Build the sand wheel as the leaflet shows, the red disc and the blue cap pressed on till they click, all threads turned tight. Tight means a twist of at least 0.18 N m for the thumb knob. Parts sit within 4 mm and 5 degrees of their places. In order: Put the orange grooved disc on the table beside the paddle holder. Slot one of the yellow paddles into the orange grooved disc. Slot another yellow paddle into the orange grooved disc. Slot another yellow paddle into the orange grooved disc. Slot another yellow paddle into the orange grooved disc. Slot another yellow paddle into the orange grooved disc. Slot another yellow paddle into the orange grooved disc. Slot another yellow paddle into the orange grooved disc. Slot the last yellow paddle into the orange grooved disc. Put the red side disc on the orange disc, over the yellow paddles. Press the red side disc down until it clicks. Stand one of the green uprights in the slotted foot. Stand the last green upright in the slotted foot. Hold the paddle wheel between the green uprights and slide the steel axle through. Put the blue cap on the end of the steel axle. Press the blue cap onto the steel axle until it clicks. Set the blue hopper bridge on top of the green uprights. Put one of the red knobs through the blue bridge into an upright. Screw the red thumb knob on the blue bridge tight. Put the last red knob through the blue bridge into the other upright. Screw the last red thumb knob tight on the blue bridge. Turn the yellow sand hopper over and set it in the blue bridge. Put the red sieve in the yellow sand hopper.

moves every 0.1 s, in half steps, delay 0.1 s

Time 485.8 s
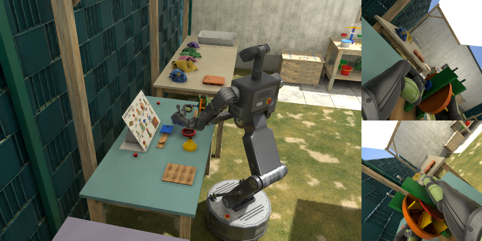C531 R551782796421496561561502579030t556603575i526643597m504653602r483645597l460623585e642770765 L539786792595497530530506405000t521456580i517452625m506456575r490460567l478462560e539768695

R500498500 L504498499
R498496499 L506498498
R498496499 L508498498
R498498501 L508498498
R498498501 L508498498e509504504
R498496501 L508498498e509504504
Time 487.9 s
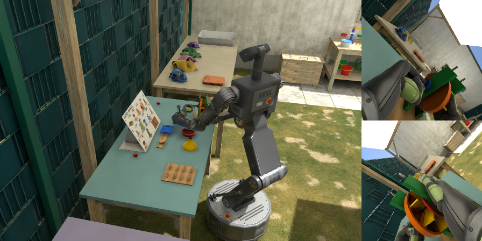C531 R549782796421496561561502579030t556603575i526643597m504653602r483645597l460623585e641769765 L540786792595496530530506405000t521456580i517451625m506456575r490460567l478462560e541769695

hold
hold
hold
hold
hold
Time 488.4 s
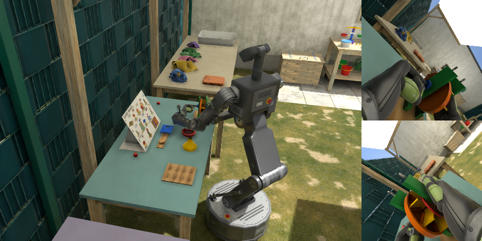C531 R549782796421496561561502579030t556603575i526643597m504653602r483645597l460623585e641769765 L540786792595496530530506405000t521456580i517452625m506456575r490460567l478462560e541769695

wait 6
Li501503499
hold
hold
hold
Li500503499
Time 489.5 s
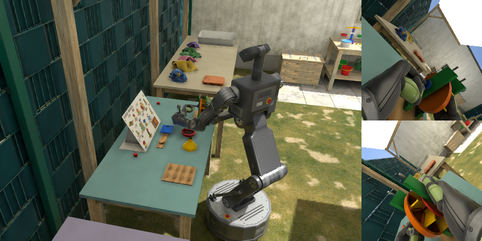C531 R549782796421496561561502579030t556603575i526643597m504653602r483645597l460623585e641769765 L540786792595497530530506405000t521456580i518452625m506456575r490460567l478462560e541769695

hold
hold
hold
R498496499 L508498500
L510498499
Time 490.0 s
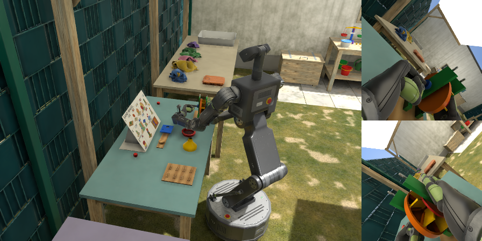C531 R549782796421496561561502579030t556603575i526643597m504653602r483645597l460623585e641769765 L540786792595496530530506405000t521456580i517453624m506456575r490460567l478462560e541769695

R496496499 L512498499
R494496500 L514498498500502500500
R492494500 L516500498
R490494501 L518500497
hold
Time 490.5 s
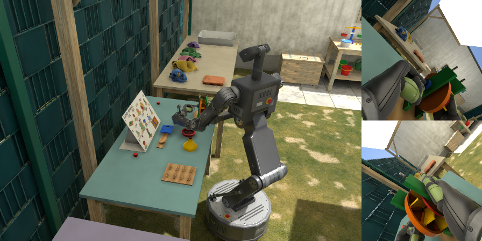C531 R549782796421496561561502579030t556603575i526643597m504653602r483645597l460623585e641769764 L540786792595496531531506405000t521456580i517451625m506456575r490460567l478462560e541769694

R490494501 L518500497
Li501506498
hold
Li501507498
hold
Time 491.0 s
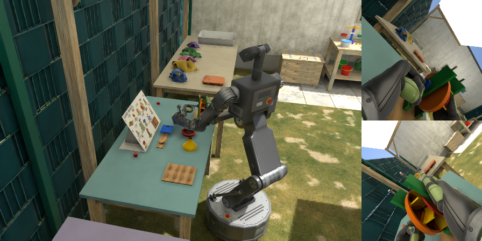C531 R548782795421496561561502579030t556603575i526643597m504653602r483645597l460623585e640769764 L540786792595496531531506405000t521456580i517450625m506456575r490460567l478462560e541769694

Li501507497
hold
Li501505498
hold
hold
hold
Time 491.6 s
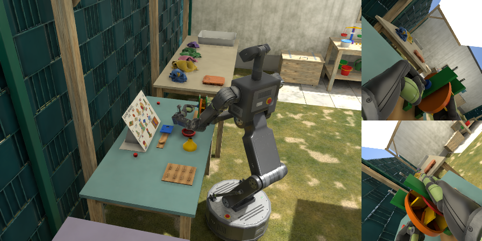C531 R549782795421496561561502579030t556603575i526643597m504653602r483645597l460623585e640769764 L540786792595496531531506405000t521456580i517453624m506456575r490460567l478462560e541769694

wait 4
Li500503499
hold
Li500503499
hold
hold
hold
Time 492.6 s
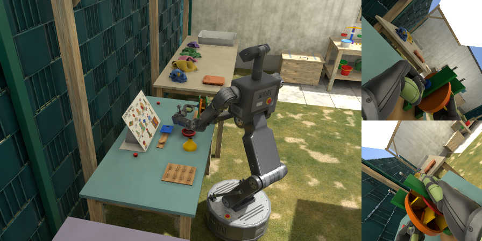C531 R549782795421496561561502579030t556603575i526643597m504653602r483645597l460623585e640769764 L540786792595496531531506405000t521456580i517451625m506456575r490460567l478462560e541769694

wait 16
R494494502 L518500499
R496494501 L516500500
R496494501 L514498498
R498496501 L510498499i501504498
R500496500 L508498500
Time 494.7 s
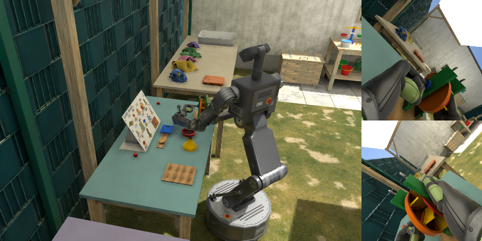C531 R549782796421496561561502579030t556603575i526643597m504653602r483645597l460623585e641769764 L540786792595496531531506405000t521456580i517452625m506456575r490460567l478462560e541769694

R502496499 L508498500i500502499
R502496501 L504498499i500503498
R504498501e498496507 L502498499i500502499
R506498500 L500498500
R506498498 L500496500i499498500
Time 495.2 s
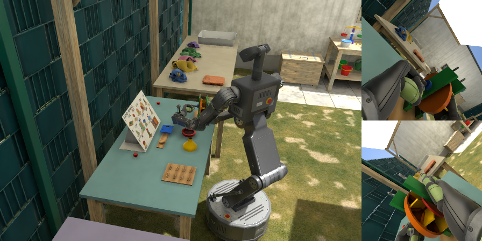C531 R550782796421496561561503580030t556603575i526643597m504653602r483645597l460623585e641769765 L540786792595496530530506405000t521456580i518456623m506456575r490460567l478462560e541768695

R508498500 L498496499i499497501
Li499496501
R506498500 L498496501i499496501
R510498497 L494496502i500498501
R518498497 L488498501
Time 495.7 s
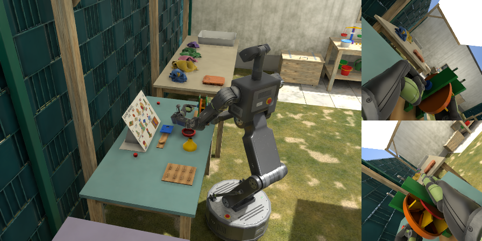C531 R551782796421496561561503579030t556603575i526643597m504653602r483645597l460623585e642769766 L539786792595496529530506405000t521456580i518454624m506456575r490460567l478462560e540768696

R528500495496496501500 L486498502
R537500492490490503500 L488496501
R545500490481482507500 L494496502
R550502487473474509500 L500496500
R550504485466466511500e595492545
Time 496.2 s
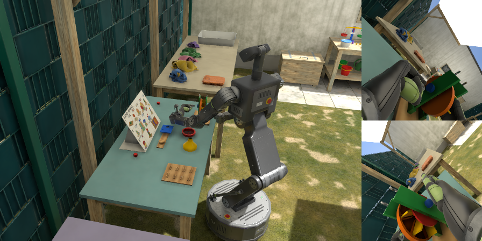C531 R559783793415499553552513584030t556603575i526643597m504653602r483645597l460623585e653771769 L535786793595496530530506405000t521456580i518453624m506456575r490460567l478462560e538765699

R550504485464462514500e598480550
R546504486464462514500
R542504487466466511500
R532502489475474509500
R523502492485482506500
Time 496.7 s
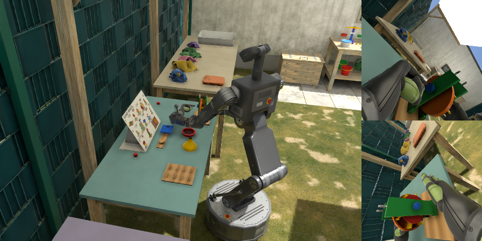C531 R571784788402501522520546587030t556603575i526643597m504653602r483645597l460623585e678766780 L536786793595496529530506405000t521456580i518453624m506456575r490460567l478462560e538766699

R511500495492490502500
hold
hold
hold
R493496504508508498500 L504498499
R484494509515516496500 L506498498
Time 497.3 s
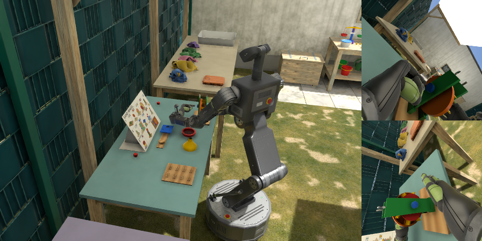C531 R573785787401501516514550585030t556603575i526643597m504653602r483645597l460623585e684764783 L536786793595496529530506405000t521456580i518453624m506456575r490460567l478462560e538766699

R470492512525524493500 L510498497
R459488515533534491500 L514498496
R453486517538540488500e395524464 L513496494
R451488519540540487500e391512463 L513496494
R453488519536536488500e399504463 L510498497
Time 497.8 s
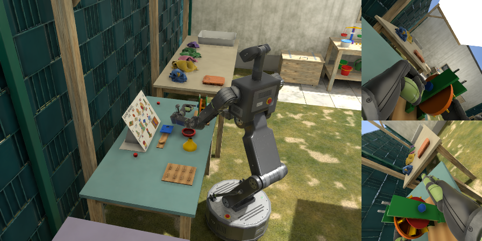C531 R564783793409501541540526588030t556603575i526643597m504653602r483645597l460623585e666770776 L538786792595496529530506405000t521456580i518453624m506456575r490460567l478462560e539767697

R459490515529530492500e412498466 L508498500
R470492510517520495500
R477494506508510498500 L506496498501500502500
R486498504
R492498502
